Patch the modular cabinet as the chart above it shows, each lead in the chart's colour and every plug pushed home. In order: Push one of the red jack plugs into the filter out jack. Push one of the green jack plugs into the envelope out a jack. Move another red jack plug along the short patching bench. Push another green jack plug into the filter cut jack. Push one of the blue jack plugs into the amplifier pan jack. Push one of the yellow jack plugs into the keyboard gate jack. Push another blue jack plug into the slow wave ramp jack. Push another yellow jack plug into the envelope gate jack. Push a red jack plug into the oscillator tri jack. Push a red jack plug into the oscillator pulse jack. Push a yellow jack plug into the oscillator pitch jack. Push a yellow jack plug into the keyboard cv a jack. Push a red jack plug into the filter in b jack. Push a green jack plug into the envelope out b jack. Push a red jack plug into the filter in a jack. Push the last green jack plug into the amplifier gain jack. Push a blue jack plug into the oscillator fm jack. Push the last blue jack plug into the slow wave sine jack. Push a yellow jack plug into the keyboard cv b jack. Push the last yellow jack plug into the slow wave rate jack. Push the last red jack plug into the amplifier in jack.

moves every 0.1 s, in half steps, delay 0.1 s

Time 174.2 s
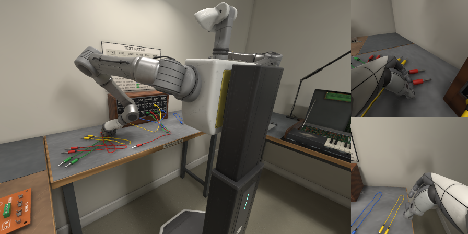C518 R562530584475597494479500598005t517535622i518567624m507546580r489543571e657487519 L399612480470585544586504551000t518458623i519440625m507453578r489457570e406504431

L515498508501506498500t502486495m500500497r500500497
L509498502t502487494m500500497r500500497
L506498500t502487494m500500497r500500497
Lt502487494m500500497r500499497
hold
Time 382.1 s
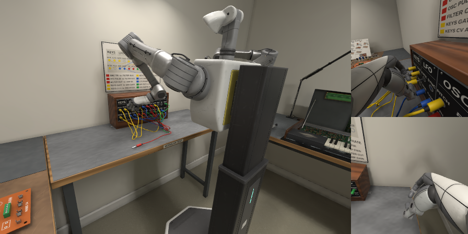C518 R553531575474597495479500598005t517535623i519566623m507547580r489544571e658481535 L428581510453584528576523561000t518460622i519438623m507452568r489453560e441482466

L484498515t505467480
L482498521t505467481
L479498521t505467481
L479498521t505467481
L480500520t504468482i507530478
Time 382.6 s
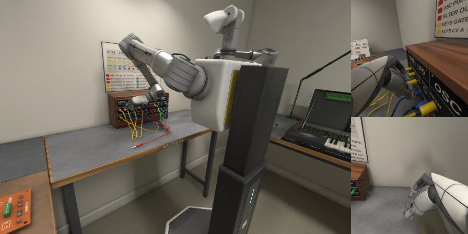C518 R554530575474596495479500598005t517535623i519566623m507547580r489544571e657481535 L425581513453584527576523561000t518460622i519438623m507452568r489453560e441483467

Lt504468482
Lt504468482
L489498509t504468482
Lt504468482
Lt503475488i505524485
L495498503t501491497i502509496
L500498497500500500500t500501500i500500501
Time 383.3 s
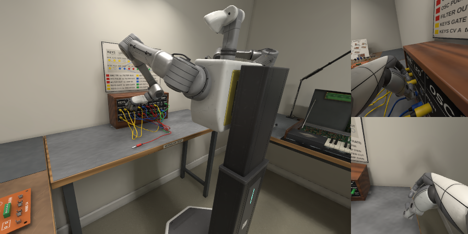C518 R553530575474596495479500598005t517535623i519566623m507547580r489544571e657481535 L424581514453584528576523561000t518460622i519438623m507452568r489453560e441484467

L503498497i500499500
Lt500501500
L504490495i500500499
L511480491t500502500i500500499
L523466480
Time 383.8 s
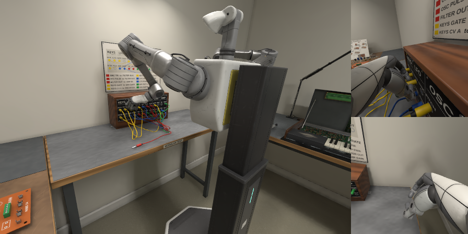C518 R553531575474597494479500598005t517535623i519566623m507547580r489544571e657481535 L424580514453584527576523561002t518462622i519436623m507452568r489453560e441483467

L537458466500496500500i500499500m500501505r500502504
L550456448501482498500t500501500i500498501m500501506r500503507
L561462434504466495500m500500506r500503507
L563474425507450495500m500500507r500501506
L559490424507440495500m500500502r500500504e502510507
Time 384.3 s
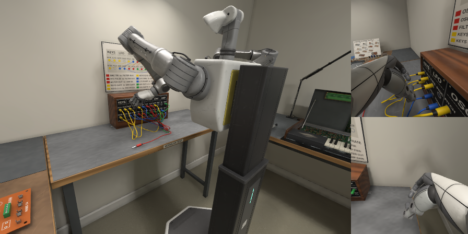C518 R553531575474596494479500598005t517535623i519566623m507547580r489544571e658481535 L436570502451584522566520573004t517464622i519434623m507452574r489456567e442476464

L552502426505436497500m500500502r500500503e511504512
L546508432505436497500m500500502e506508508
L544514435507436498500
L540520436507436498500r500500501
L534526437508436499500m500500502
